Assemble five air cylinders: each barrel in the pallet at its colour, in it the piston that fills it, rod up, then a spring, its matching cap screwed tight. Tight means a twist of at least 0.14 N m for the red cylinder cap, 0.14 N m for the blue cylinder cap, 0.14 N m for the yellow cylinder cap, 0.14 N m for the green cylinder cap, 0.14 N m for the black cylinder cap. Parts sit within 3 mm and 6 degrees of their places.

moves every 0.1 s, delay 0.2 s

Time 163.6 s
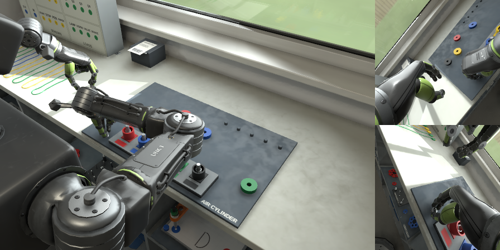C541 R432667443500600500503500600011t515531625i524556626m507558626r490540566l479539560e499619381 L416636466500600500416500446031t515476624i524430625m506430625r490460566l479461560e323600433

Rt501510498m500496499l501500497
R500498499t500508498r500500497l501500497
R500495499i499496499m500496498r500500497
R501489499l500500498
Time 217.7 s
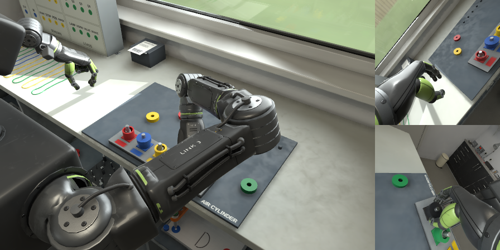C541 R508660396500600500505500400040t515518624i524572625m507573625r490541565l479539559e531591357 L416636466500600500416500446031t515476624i524430625m506430625r490460566l479461560e323600432

R501500498501522500500t501516497i499492499m500492498r500500497
R501501498501532500500t501511498i499495499m500494498l500500498e508503489
R501502498500540500500r500500497l500500498
R501502498500546499500t502512498i499494499m500493498l500500498
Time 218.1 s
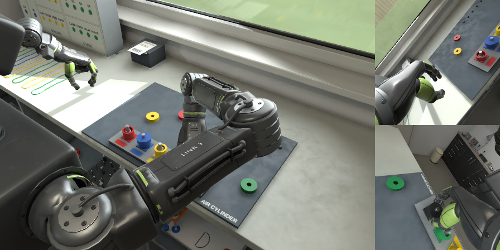C541 R509660396500600500487500401039t515519624i524572625m506573625r491541562l479539556e533592355 L416636466500600500416500446031t515476624i524430625m506430625r490460566l479461560e323600432

R501501498500550500500t502514498i499493499m500492498r499500497l500501498e516505472
R501501497500551500500t503516497i499492498m500491498r499501497l500501498
R502501497500551500500e517500460
R501501497500550500500l500501499
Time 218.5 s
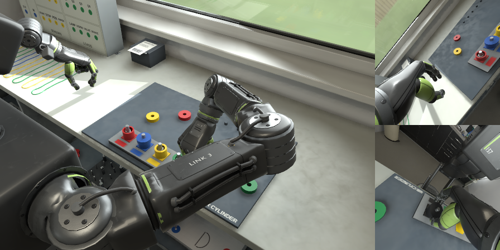C541 R508660396500600500422500438039t514519624i523572625m506573625r490540559l479540553e540594343 L416636466500600500416500446031t515476624i524430625m506430625r490460566l479461560e323600432

R501501497500551499500r500501499e512496457
R501501497501551499500
R501501496501551499500e507493454
R501501496500551500500e503487461
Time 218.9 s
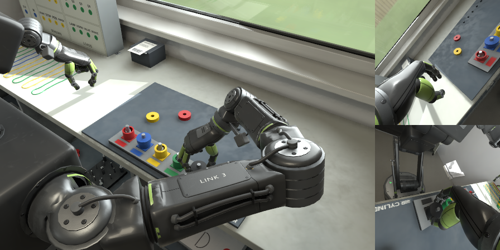C541 R509660396500600500400501509038t514520624i523572625m506573625r490542557l478541551e545593324 L416636466500600500416500446031t515476624i524430625m506430625r490460566l479461560e323601432

R501502496500545500500r500501499l500501499e500484470
R501502496501536499500e498483480
R501502496500530499500e496480491
R501502496500528499500
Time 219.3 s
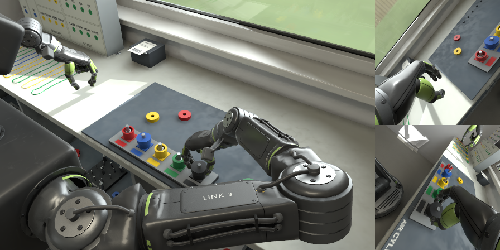C541 R508660396500600500430500572038t514520624i524573625m506574625r490542556l478542551e546586311 L415636466500600500416500446031t515476624i524430625m506430625r490460566l479461560e323600432

R501502496499526499500e496484499
R500502495499525500500e500500495
R500502495499525500500e503514493
R500502496499525499500e505522495
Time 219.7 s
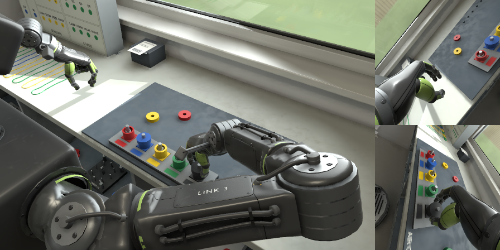C541 R508660396500600500465500594038t515521624i524573625m506574625r490543556l478542551e544580309 L415636466500600500416500446031t515476624i524430625m506430625r490460566l479461560e323600432

R500502496499531499500e505530500
R500502496499539499500e505533508
R500502497500545499500e502523525
R499502498500549499500t501513498i499489499m500489497
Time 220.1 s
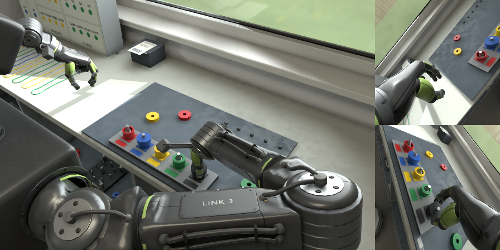C541 R508660395499600500508500600038t516521624i524573625m506574625r490543556l478542550e546592309 L416636466500600500416500446031t515476624i524430625m506430625r490460566l479461560e323601432

R499502498499548499500
R499502498499543499500e491501552
R499502497499534499500e490494543
R499501496499523499500
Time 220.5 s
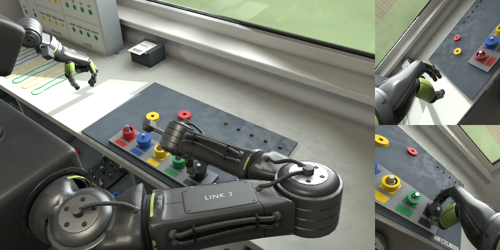C541 R508660396499600501571500571038t516520624i524572626m507573625r490543556l478542550e545595328 L416636466500600500416500446031t515476624i524430625m506430625r490460566l479461560e323600432

R499501496499514499500
hold
hold
Rt500515497i499492498m500491498
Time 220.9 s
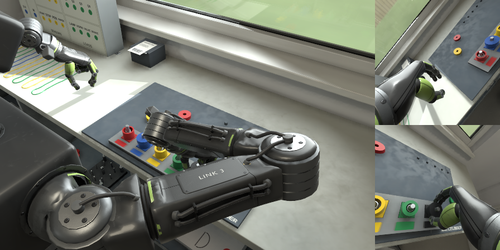C541 R508660396500600501589499546038t516520624i524572626m507573625r490543556l478542550e543594336 L416636466500600500416500446031t515476624i524430625m506430625r490460566l479461560e323600432

hold
Rt500508499i499496499m500495499
R499501497499500500500t501500500i500500501m499500500
R499500497t500498500i500502500m500502500
R499499497t500496500i500504500m500504500
R499497498499495500500t499490500i499511499m500509499r500499502l500499501
